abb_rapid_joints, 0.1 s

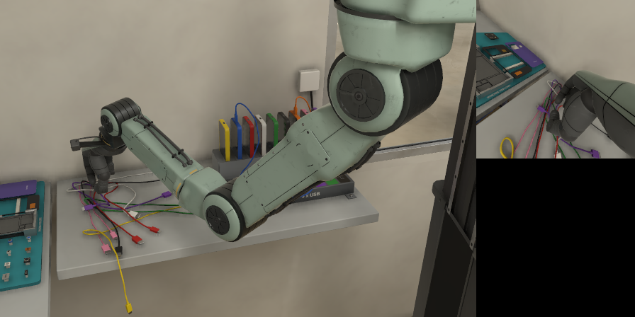R joints 44 35 77 -6 -75 20, 610 -496 913, 10 6 -99, 47 -88 -1, 7, tips 22 37 129, 24 75 131, 8 52 89, -13 48 79. Torso joints 645. Camera 285 672 1612, -2 -88 -47, -100 2 -1
MoveAbsJ [43.6,35.1,76.7,-5.5,-75.0,20.2], vmax, fine, tool0;
g_MoveTo 7.4;
Set_thumb [22.3,37.3,128.9];
Set_index [23.6,75.3,130.5];
Set_middle [8.0,52.3,89.1];
Set_ring [-13.3,48.1,79.4];
Set_torso [645.1];

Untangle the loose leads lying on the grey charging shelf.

MoveAbsJ [43.6,34.9,76.3,-5.3,-73.9,19.7], vmax, fine, tool0;
Set_thumb [22.6,36.7,129.1];
Set_index [23.5,75.0,130.5];
Set_middle [8.0,52.4,89.3];
Set_ring [-13.3,48.8,78.8];
